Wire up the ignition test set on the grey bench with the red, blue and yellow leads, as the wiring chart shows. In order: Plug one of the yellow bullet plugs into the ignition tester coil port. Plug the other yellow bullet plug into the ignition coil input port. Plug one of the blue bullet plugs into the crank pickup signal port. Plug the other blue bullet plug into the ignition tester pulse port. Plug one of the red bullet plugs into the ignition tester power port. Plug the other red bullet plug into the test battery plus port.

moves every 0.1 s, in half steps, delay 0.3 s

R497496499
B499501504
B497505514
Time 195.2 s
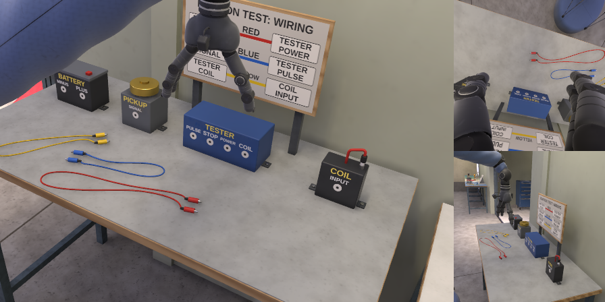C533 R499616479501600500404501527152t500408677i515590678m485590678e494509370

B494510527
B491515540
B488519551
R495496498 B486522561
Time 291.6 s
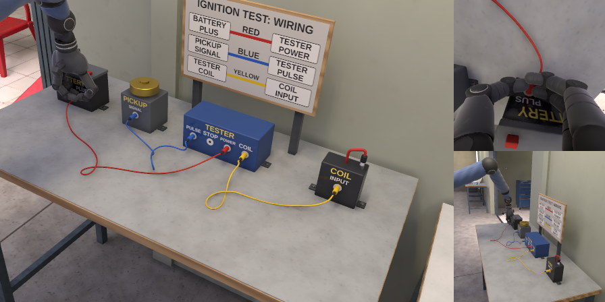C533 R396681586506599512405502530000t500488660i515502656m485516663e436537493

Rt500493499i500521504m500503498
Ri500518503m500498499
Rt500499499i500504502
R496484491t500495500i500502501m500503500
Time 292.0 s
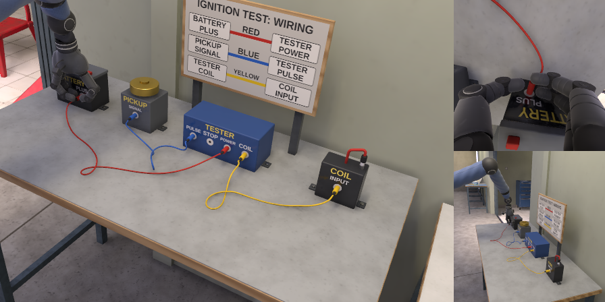C533 R396681585506599512405502531022t500477660i515518658m485526661e436537493

R490466478i500499500
R484446470t500492501i500504500m500508500
R482434464t500489505i500513509m500515508
R480418465t500485514i500515516m500516515
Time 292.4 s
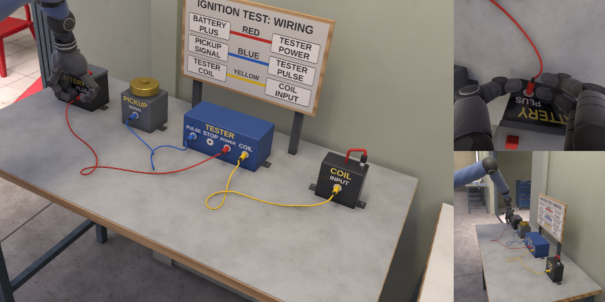C533 R395680584506599512405502531031t500473658i515528660m485525661e437535491

R480402465t500478516i500521515m500522515
R482390464
R483386466i500509503
R483400468t500495502m500503501
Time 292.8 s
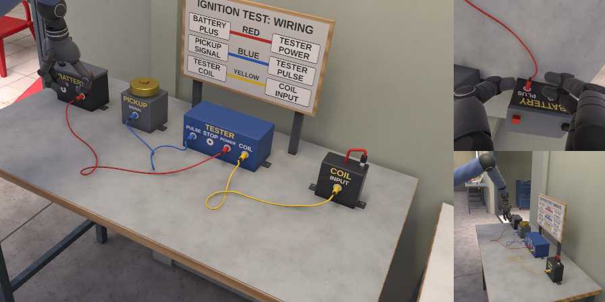C533 R392665577506599513405502531061t500459669i515542673m485542672e440528482

R487422475t500499500
R491452484
R495478494
hold
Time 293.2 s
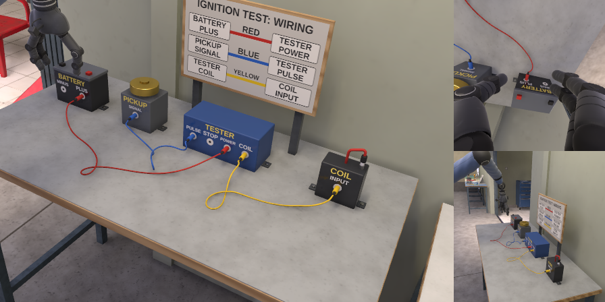C533 R388643571506599513405502530088t500444677i515554678m485554678e440519472

hold
hold
R498494496
hold
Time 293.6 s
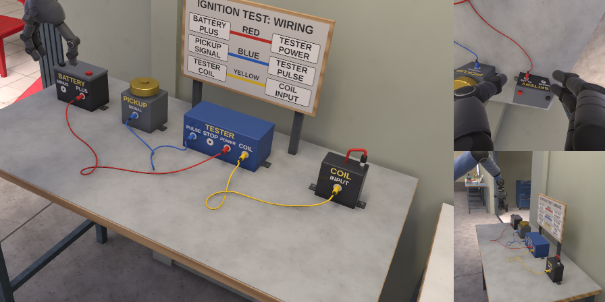C533 R388639570506599512405502531087t500445677i515554678m485555678e440518472

hold
hold
hold
hold
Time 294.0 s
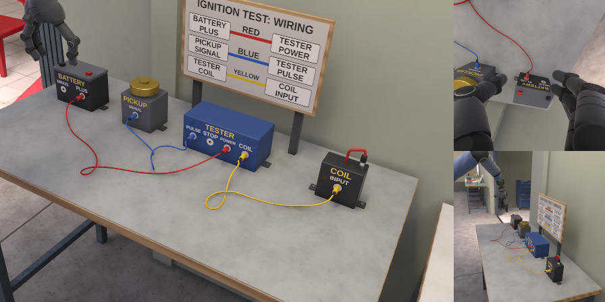C533 R388639570506599512405502531087t500445677i515554678m485555678e440518472

hold
hold
hold
hold
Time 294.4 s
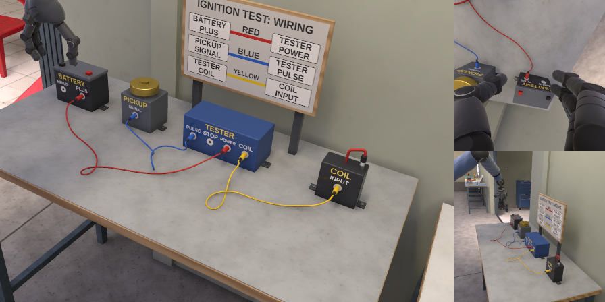C533 R388639570506599512405502531087t500445677i515554678m485555678e440518472

hold
hold
hold
hold
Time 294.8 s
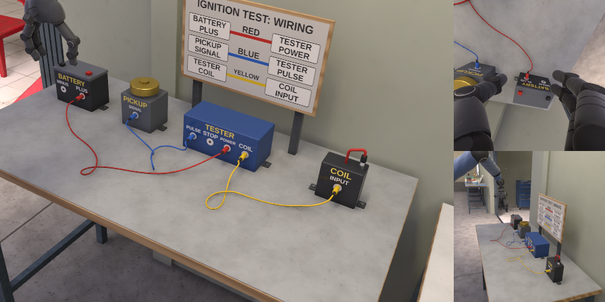C533 R388639570506599512405502531087t500445677i515554678m485555678e440518472

done
